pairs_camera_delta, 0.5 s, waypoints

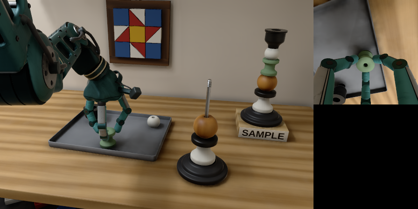R -127 66 714, -1 92 40, -86 20 -47, 37, tips 0 -27 152, 23 13 152, -23 13 152. Base. Camera 1249, 1 -91 -40

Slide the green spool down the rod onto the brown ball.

position x=+32 y=-60 z=-41 grip=-15 thumb thumb_x=+0 thumb_y=+10 thumb_z=-4 index index_x=-13 index_y=-7 index_z=-5 middle middle_x=+13 middle_y=-7 middle_z=-5
